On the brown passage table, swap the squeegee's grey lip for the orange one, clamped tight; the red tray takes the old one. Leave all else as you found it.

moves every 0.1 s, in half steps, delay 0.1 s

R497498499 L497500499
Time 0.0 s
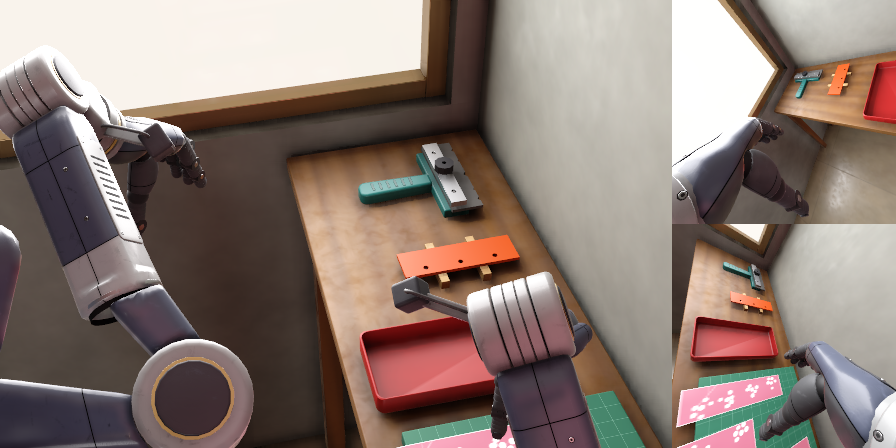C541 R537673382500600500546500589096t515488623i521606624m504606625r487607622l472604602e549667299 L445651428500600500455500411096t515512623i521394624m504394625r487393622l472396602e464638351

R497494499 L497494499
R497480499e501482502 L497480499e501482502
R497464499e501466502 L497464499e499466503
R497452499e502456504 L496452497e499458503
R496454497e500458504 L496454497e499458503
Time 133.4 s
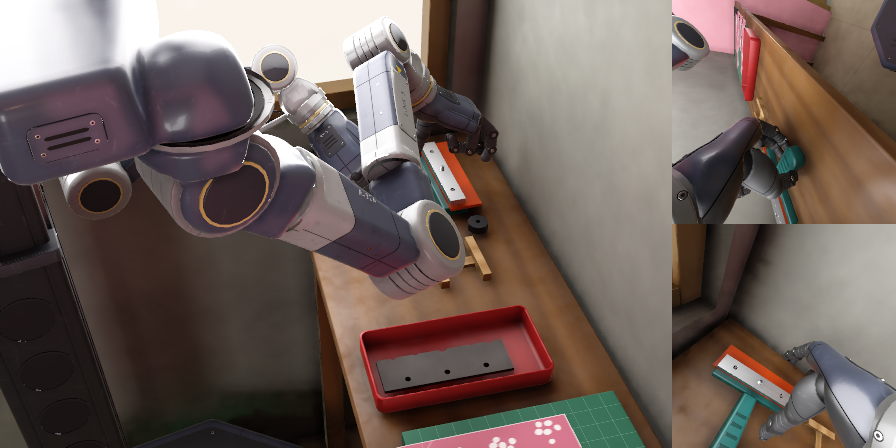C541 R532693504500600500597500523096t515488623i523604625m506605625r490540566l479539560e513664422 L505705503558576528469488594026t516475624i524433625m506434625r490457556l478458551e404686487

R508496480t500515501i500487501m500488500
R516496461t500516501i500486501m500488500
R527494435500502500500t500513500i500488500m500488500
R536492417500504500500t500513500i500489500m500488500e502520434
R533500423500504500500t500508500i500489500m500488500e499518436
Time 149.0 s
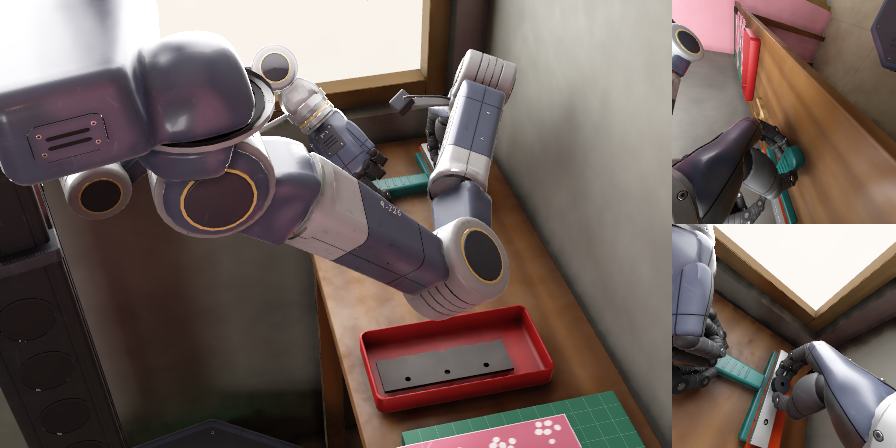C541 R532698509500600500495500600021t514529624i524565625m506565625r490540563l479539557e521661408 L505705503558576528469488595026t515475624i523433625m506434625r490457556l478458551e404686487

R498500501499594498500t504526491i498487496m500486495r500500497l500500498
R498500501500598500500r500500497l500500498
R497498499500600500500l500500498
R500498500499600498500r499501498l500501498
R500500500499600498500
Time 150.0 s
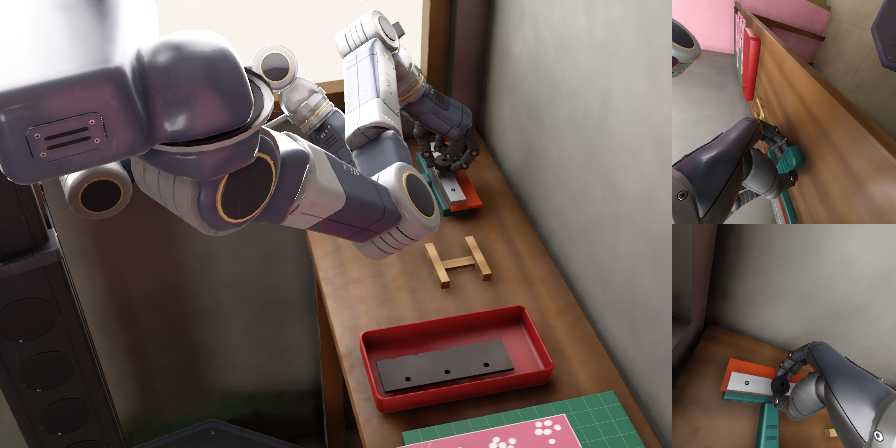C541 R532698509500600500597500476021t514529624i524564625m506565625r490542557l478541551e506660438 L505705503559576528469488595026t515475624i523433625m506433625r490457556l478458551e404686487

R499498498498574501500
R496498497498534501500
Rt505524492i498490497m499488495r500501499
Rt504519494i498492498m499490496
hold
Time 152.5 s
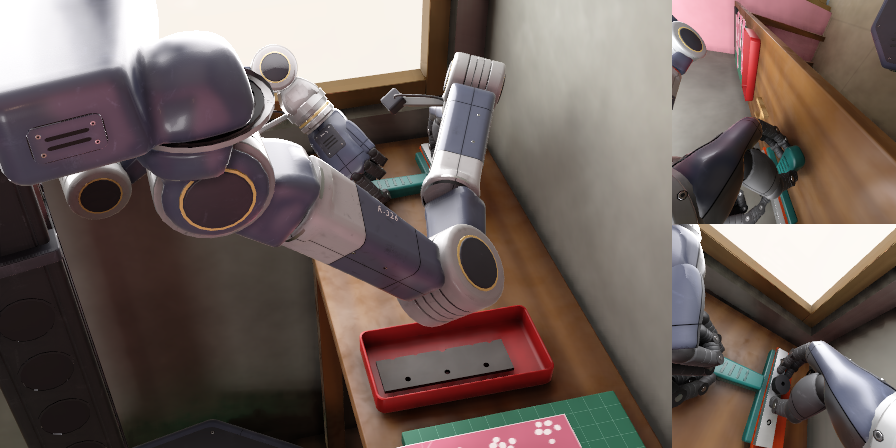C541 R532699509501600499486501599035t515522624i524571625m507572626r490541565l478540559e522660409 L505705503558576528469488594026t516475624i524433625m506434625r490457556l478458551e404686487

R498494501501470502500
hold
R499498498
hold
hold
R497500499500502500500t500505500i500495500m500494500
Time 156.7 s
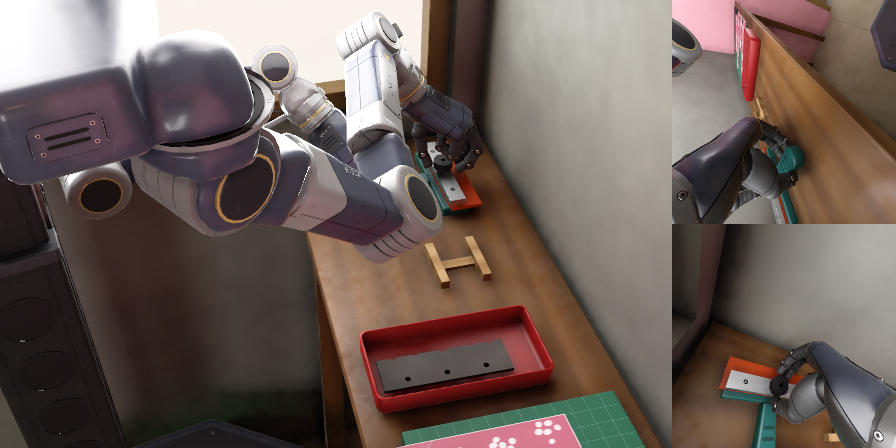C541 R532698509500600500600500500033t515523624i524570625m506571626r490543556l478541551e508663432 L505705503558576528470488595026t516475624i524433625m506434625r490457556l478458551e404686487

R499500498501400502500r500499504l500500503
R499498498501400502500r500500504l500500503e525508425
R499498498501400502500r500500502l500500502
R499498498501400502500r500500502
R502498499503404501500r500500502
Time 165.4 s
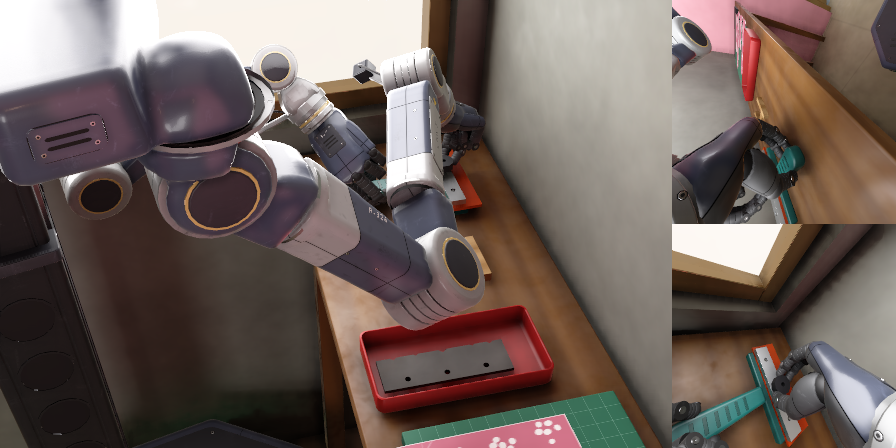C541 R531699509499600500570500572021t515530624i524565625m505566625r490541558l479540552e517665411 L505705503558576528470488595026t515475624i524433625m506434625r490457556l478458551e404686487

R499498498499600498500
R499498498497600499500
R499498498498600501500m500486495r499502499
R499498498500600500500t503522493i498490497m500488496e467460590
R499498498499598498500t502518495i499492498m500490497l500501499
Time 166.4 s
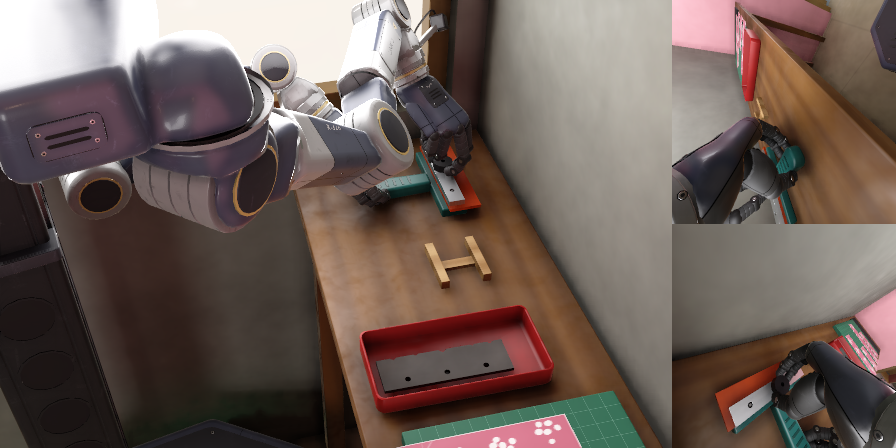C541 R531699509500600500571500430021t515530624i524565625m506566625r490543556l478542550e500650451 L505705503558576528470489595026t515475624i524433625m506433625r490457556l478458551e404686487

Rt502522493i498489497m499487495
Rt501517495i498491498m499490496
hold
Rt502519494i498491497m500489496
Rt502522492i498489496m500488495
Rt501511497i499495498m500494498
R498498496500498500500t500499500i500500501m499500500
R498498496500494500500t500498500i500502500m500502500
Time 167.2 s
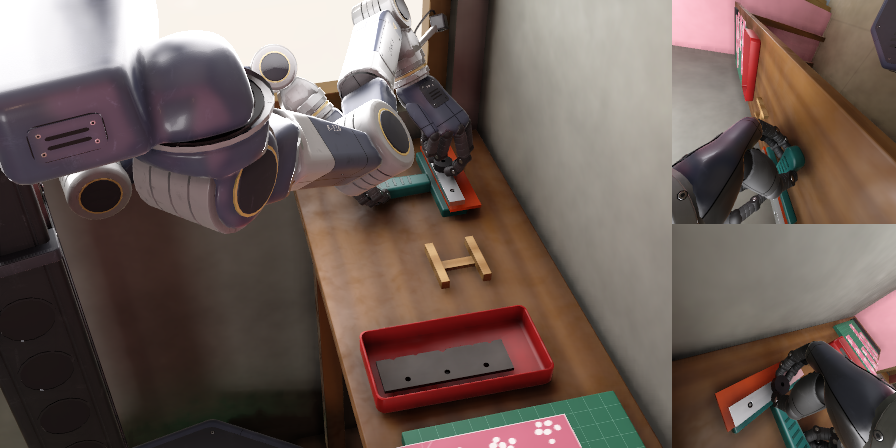C541 R532698509500600500572500430021t516530624i524565625m506566625r490543556l478542550e500650451 L505705503558576528470488595026t515475624i524433625m506433625r490457556l478458551e404686487

R498498496500490500500t500497500i500502500m500503500
R499498498500468500500t500497500i500504500m500504500
R501500497500434500500t500495500i500505500m500504500r500499502l500499501
R501500497502408499500i500503500m500502500r501497504l501497503e544548419
R498498496500400500500t499497500m501501500r500499505l500498503
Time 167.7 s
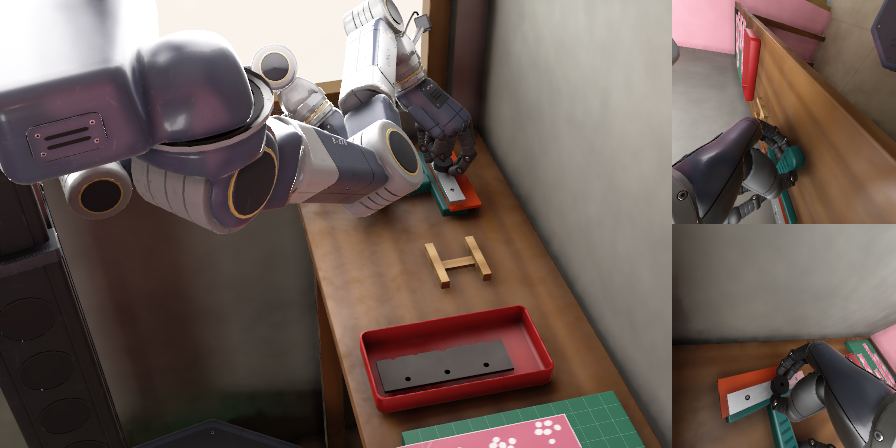C541 R532698509500600499588500453031t516525624i524570626m505571626r490543556l478542551e504656444 L505705503559576528470489595026t515475624i524433625m506433625r490457556l478458551e404686487

R498500496500400500500i499500500r500499503l501498506
R497500499501400502500r500501504e534528411
R497498499501400502500r500501504l501500503
R499498498500400500500r500501503l500500502
R499498498500400500500r500500502l500500502e526500431
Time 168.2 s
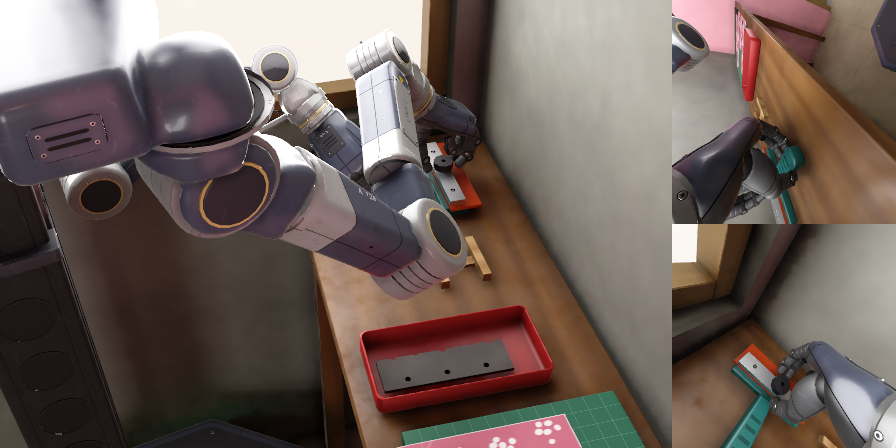C541 R531699509500600499589500546035t515522624i523572625m506572626r490542563l479539557e514665420 L505705503559576528470489595026t515475624i524433625m506434625r490457556l478458551e404686487

R499498498501400502500
R502498499501404502500r500499501
R502498499501406502500r500499501
R502498499501408502500
R502496499501410502500r500499501
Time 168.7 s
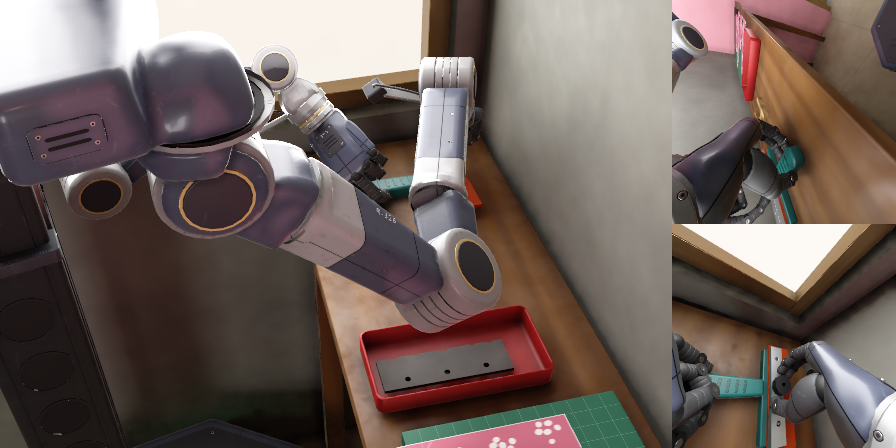C541 R531699509501600499514501599035t515522624i523572625m506572626r490541565l478539559e521661407 L505705503558576528470488595026t515475624i524433625m506434625r490457556l478458551e404686487

R500496500502418504500
R499496503502452504500
hold
R499498498500498500500
hold
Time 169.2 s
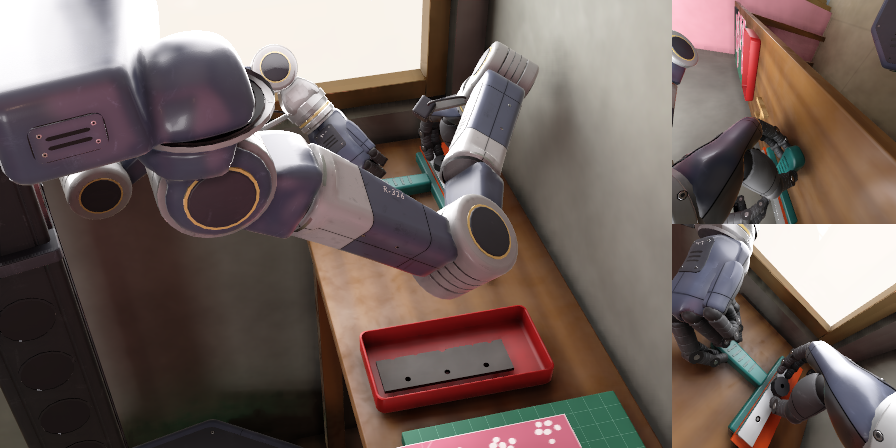C541 R531698509500600500460500591035t515522624i523572625m506572626r490540566l478539559e524655413 L505705503558576528470488595026t515475624i524433625m506434625r490457556l478458551e404686487

R499498498 Lt504466487i498518494
hold
hold
R499500498500502500500t500505500i500495500m500494500
R499500498501504497500t500506500i500494500
R498500496501506497500t501508499i500496499m500496499r500500499
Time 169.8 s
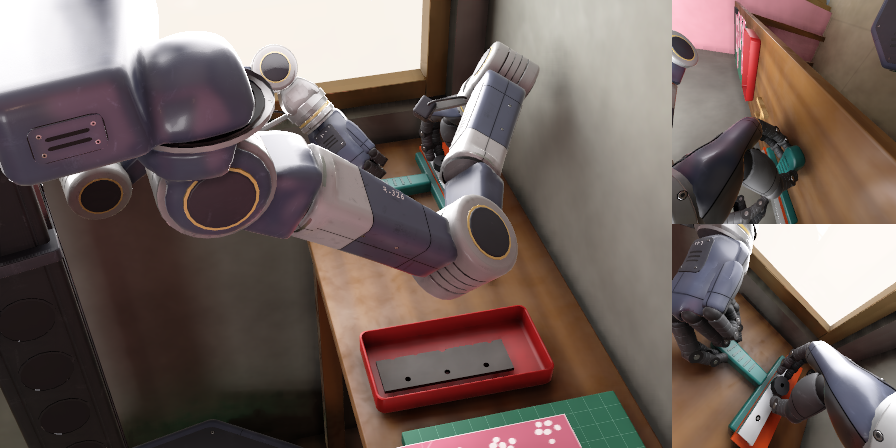C541 R532698509500600500460500592030t515524624i523569626m506569626r490540566l478539559e524655413 L505705503558576528470488595026t516475624i524433625m506434625r490457556l478458551e404686487

R499500498500506500500t500499500i500497500m500497500r500501500
R499500498500510500500t500501500i500499500
R499498498500520500500t501511498i499494499m500493498r500500499l501500499e503500487
R501500497500548500500t502522494i499490497m499489496r500500497l501500497
R501500497500574500500t503526491i499487496m499486494
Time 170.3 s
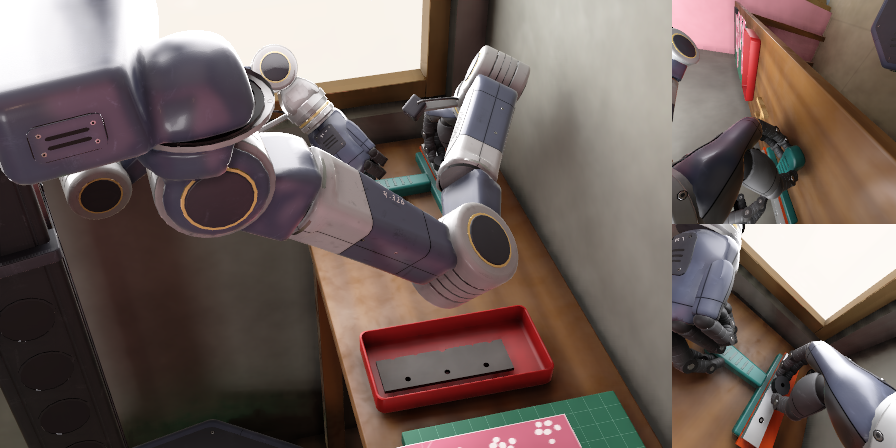C541 R532699509500600500474500597023t515528624i523565625m507566626r490541565l479539559e524656411 L505705503559576528470488595026t516475624i524433625m506434625r490457556l478458551e404686487

R499500498500586500500r500500497l501500497
R499498498500590500500t502525491i498486496m499485494r500500497l501500498
R497498499499594498500l500500498
R500498500499598498500r500500497l500500498
R500498500502598499500
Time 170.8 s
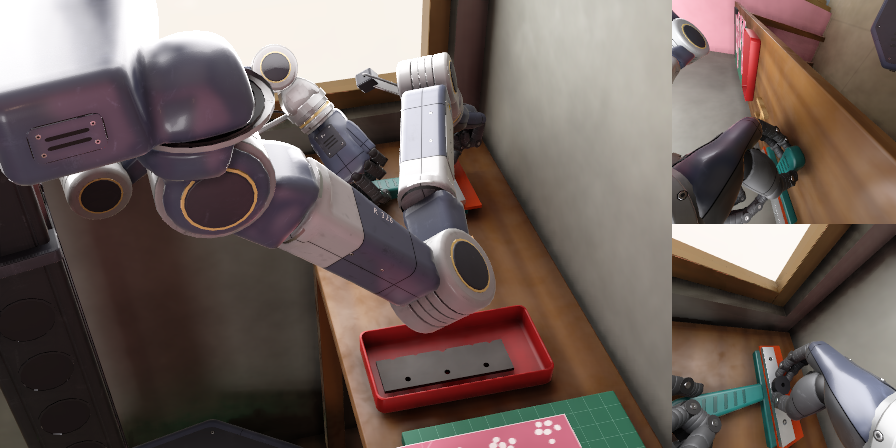C541 R531699509500600499555501583021t514529624i524564625m505566625r490540561l479539555e519663409 L505705503558576528470488595026t516475624i524433625m506434625r490457556l478458551e404686487

R500498500501600497500i498488496r500501497l500501498e477496570
R499498498499600498500
R499498498499600498500
R499498498500600500500r499501498l500501499
R499498498500598500500e466460589
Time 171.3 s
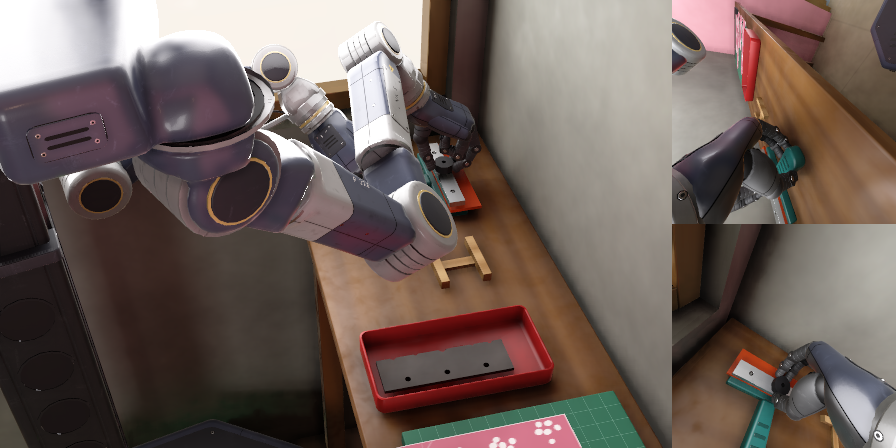C541 R532699509500600500599500512021t514529624i524564625m505565625r490541558l479540552e511663428 L505705503558576528470488595026t515475624i524433625m506433625r490457556l478458551e404686487

R499498498500596500500
R499498498499596498500
R497498499499572498500
R496498497500532500500
R500498496500508500500
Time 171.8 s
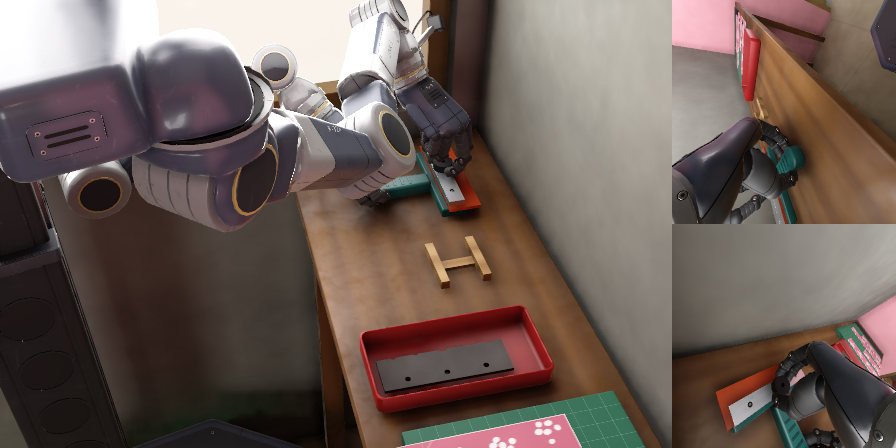C541 R532699509500600499572499431021t514529624i524564625m505566626r490542556l478541552e501650451 L505705503558576528470488595026t516475624i524433625m506434625r490457556l478458551e404685487

R500498496
hold
hold
R498498496500498500500t502520494i498490497m500489496r500501499l500501499
R498498496500494500500t501507498i499497499m500496499l500501500
R498498496500492500500t500499500i500501500m500501500r500499500l500500501
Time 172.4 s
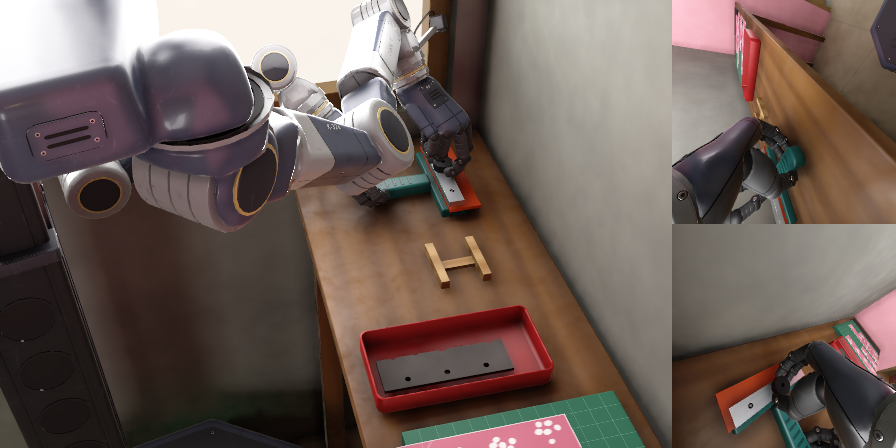C541 R532699509500600499572499430021t514529624i524564625m505566626r490542556l478541551e500650451 L505705503558576528470488595026t516475624i524433625m506434625r490457556l478458551e404685487

R498500496500484500500t500498500i500502500m500502500r500499501l500499501
R501498497500452500500t499497500i500503500m500503500
R501498497500418500500t499496500i500503500m500504500e543546426
R500500496500402500500t499495500i500505500r500499502l501500502
R498500496501400502500t500497500m501502499r500499506l501497503
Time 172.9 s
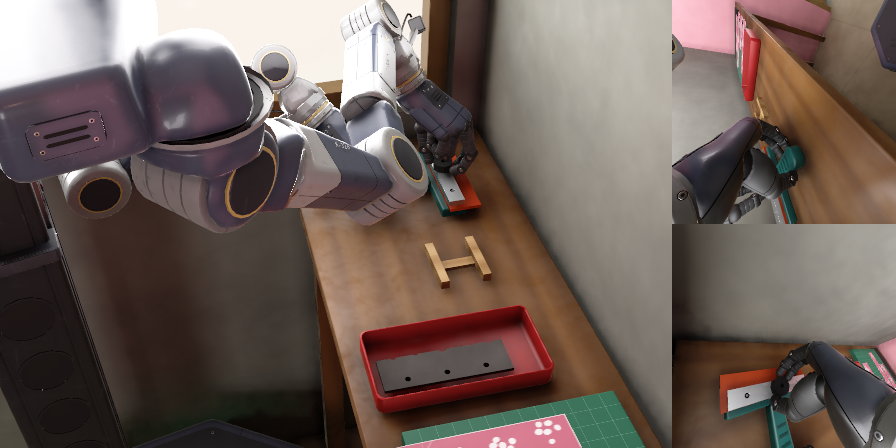C541 R532698509501600499592499462029t515524624i524568625m505569626r490541557l478541552e506657442 L505705503559576528470489595026t516475624i524433625m506434625r490457556l478458551e404686487

R497498499501400502500i500502500l501498505
R497498499500400500500t501500500r500500503l500500503e532522412
R499500498500400500500r500500502l500501503
R499500498500400500500r500500502l501500502e526504424
R499498498501400502500r500500502l501500502
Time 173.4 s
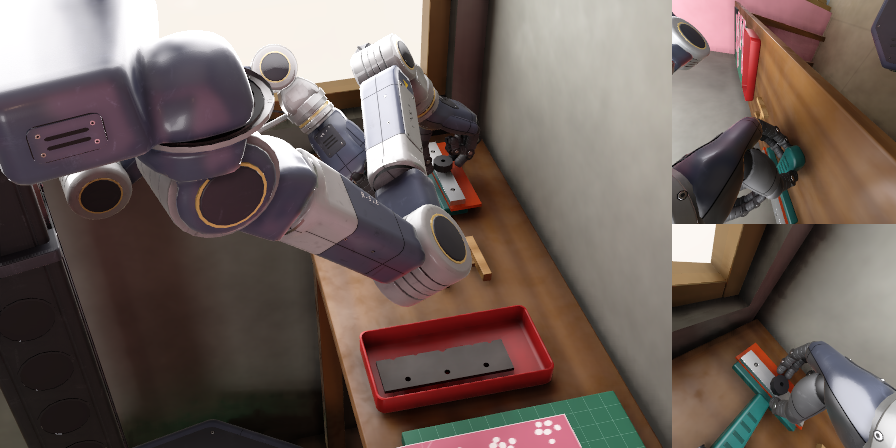C541 R532699509500600499589500546035t515522624i524571625m506571625r490540563l478539557e515665418 L505705503559576528470488595026t516475624i524433625m506434625r490457556l478458551e404686487

R501496497501400502500r500500502
R501498497501404502500r500500502l500500501
R502498499501408502500
R503498501501408502500
R501498502501408502500
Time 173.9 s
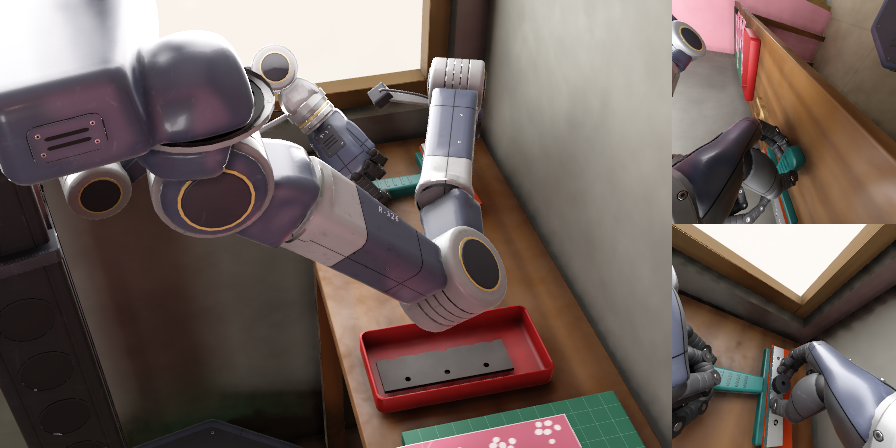C541 R531699508501600499506501600035t515522624i524571625m506571625r490540566l479539559e522660407 L505705503558576528469488595026t516475624i524433625m506434625r490457556l478458551e404686487

R498496501501432502500
hold
R499498498500494500500
R499498498
hold
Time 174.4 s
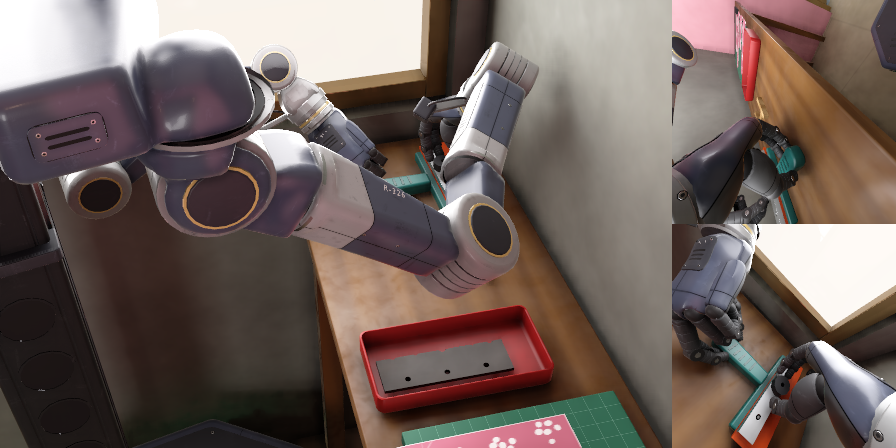C541 R532699509500600500458500591035t515522624i524571625m506571625r490540566l479539559e525655413 L505705503558576528470488595026t516475624i524433625m506434625r490457556l478458551e404686487

hold
Rt500501500i500499500
R499500498500502500500t500509500i500490500m500491500
R497502499500504500500t500504500i500498500m500499500
R497500499500506500500t501512497i499494498m500494498r500500498l500500498
R499500498500506500500t502520494i498491497m500492497r500500497l501500497
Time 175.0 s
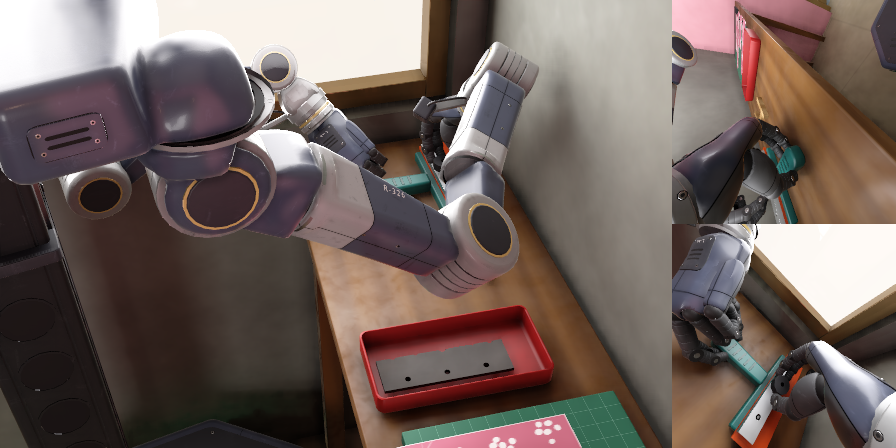C541 R532699509500600500460500592026t515526625i524566626m506567625r490540566l479539559e525655413 L505705503558576528469488595026t516475624i524433625m506434625r490457556l478458551e404686487

R500500500501510502500t503525491i498487496m499488496r500500497e503500492
R498498501502520499500r500500497l501501497
R497498499499548498500t503524492i498487497m499488496r500500497e483528480
R499500498500576500500r500500497l500500498
R499500498500588500500r500500497l500500498
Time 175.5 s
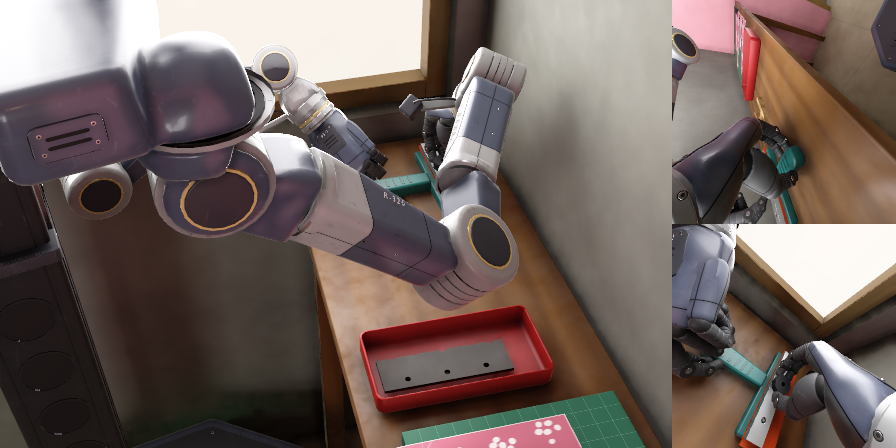C541 R532699509500600500473500596022t515529624i524566625m506566625r490540562l479540556e523658410 L505705503558576528469488594026t516475624i524433625m506434625r490457556l478458551e404686487

R499500498500590500500l500500498
R500500500500592500500i499488496r500501497l500501498
R500500500499596498500
R501500497499600498500
R501498497499602498500t502524491r500501499l500501499
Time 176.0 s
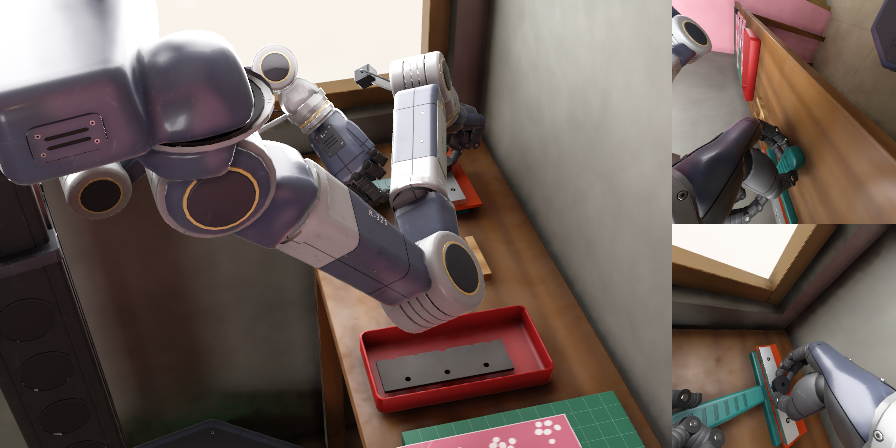C541 R531699509499600500562500578022t515529624i524565625m506566625r490541558l478541552e516666412 L505705503558576528469488595026t516475624i524433625m506434625r490457556l478458551e404686487

R502498499499600498500
R500498500500600500500e476474586
R499498498500600500500t503521493i498491497m500490496r499501499
R499498498499600498500t503518495i498492498m500492497
R499498498499598498500t503517495i498493498r500501499
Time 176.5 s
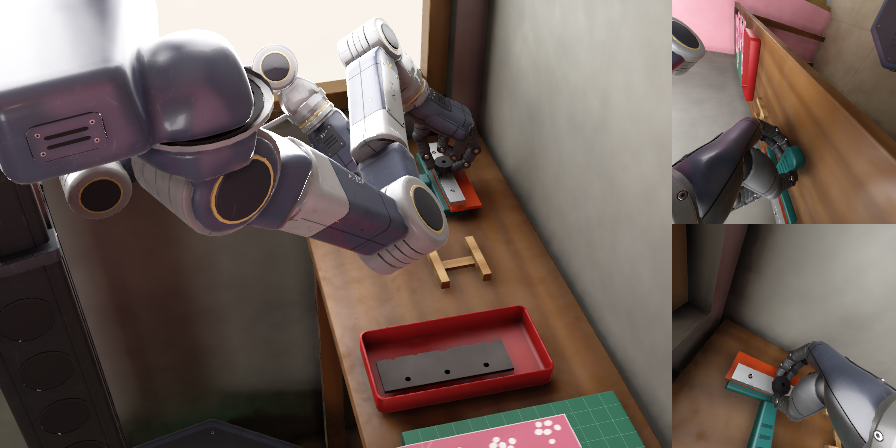C541 R532699509499600500600501493022t514529624i524564625m506566625r490542557l478542551e508662433 L505705503559576528470488595026t516475624i524433625m506434625r490457556l478458551e404686487

R499498498500596500500t503518495i499492498
R498498496500572500500t503522493i499490497m500489496
R498498496500532500500t503525491i498488496m500488495
R498498496500508500500t503521493i498490497m500490496
Rt502518494i498491497m499491496
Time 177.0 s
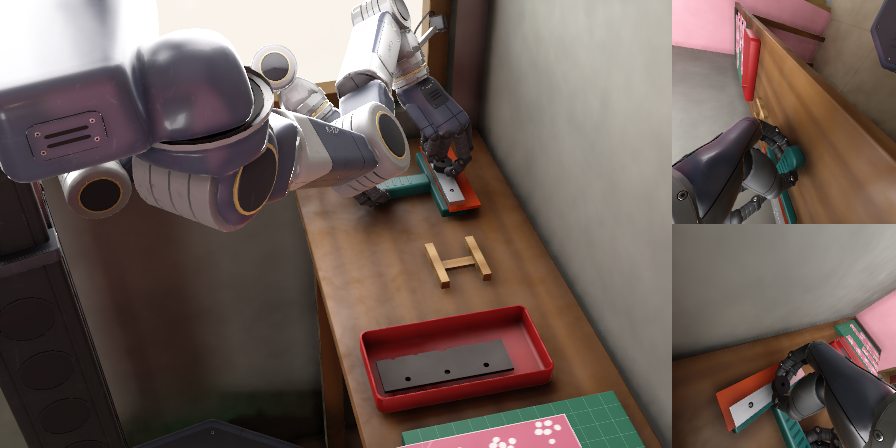C541 R532699509500600500571500430022t514529624i524565625m506566625r490543556l478542551e499651451 L505705503558576528470488595026t516475624i524433625m506434625r490457556l478458551e404685487

Rt503520493i498490497m499490496
Rt503523492i498489496m499488495
Rt503524491i498488496
hold
hold
R498498496500496500500t501512497i499494499m500494498
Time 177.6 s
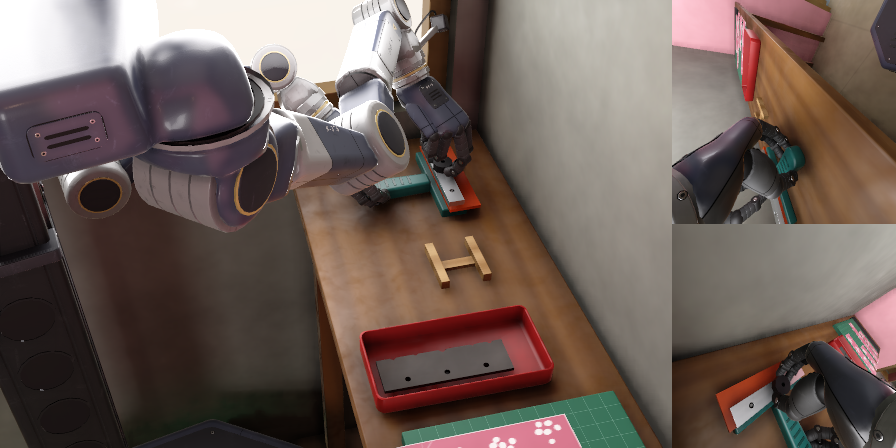C541 R531699509500600500571500429022t515529624i524565625m506566625r490543556l478542551e499650452 L505705503558576528470488595026t516475624i524433625m506434625r490457556l478458551e404685487

R498500496500494500500t500499500i500499500m500499500
R501500497500492500500t500498500i500501500m500501500
R501498497500484500500t500498500i500502500m500503500
R501498497502450499500t500497500i500504500m500504500e529534456
R501500497500416500500
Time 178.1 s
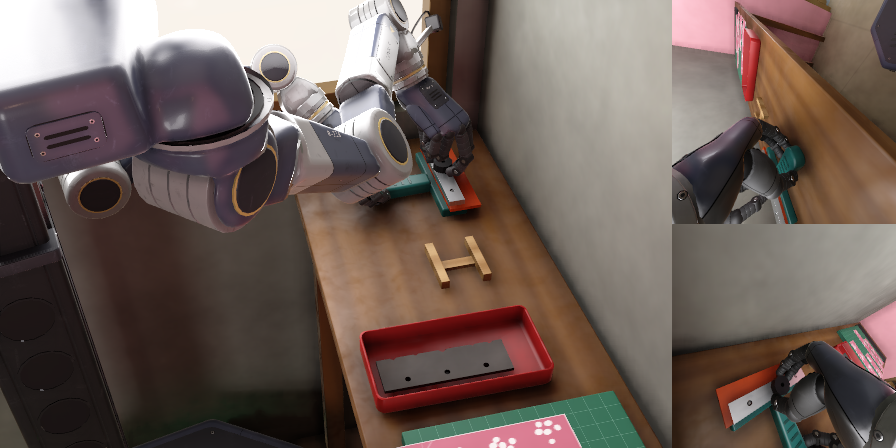C541 R532699509500600500579500439027t515526624i524568626m506569625r490543556l478542551e500652450 L505705503559576528470488595026t516475624i524433625m506434625r490457556l478458551e404685487

R499502494500402500500m500501500
R498498496501400502500t500498500r500498503l500500502
R497498499500400500500i500501500r500497503l500500503e535530410
R497500499500400500500r500499505l500499503
R498500496500400500500m500501500r500500504l501498505 Li497519493m499516493
